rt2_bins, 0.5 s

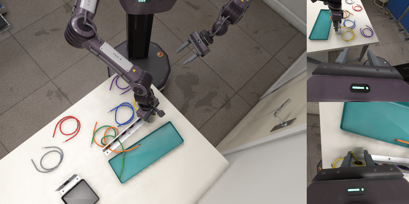R 605 -55 49, 20 18 -96, 69 -72 1, 38. L 369 125 187, 25 -75 -61, -95 -32 0, 60. Camera 894 -195 1136, -31 14 -94, 17 98 9

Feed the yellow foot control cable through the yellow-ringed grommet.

0 128 128 128 128 128 128 255 128 128 128 128 128 128 117
